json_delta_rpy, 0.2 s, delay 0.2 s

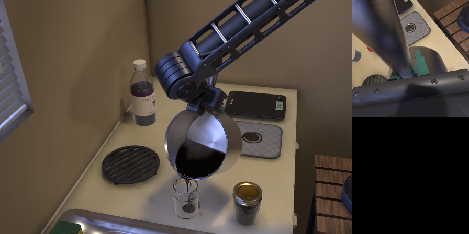R 606 4 252, -25 -65 -72, -94 35 0, 21. Camera 454 865 789, 24 -80 -54, -96 -26 -4

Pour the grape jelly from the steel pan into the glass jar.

{"arm": {"position": {"x": -0.2, "y": 1.5, "z": 0.8}, "rotation": {"roll": -1.0, "pitch": 0.1, "yaw": 0.0}, "grip": 0.00}}
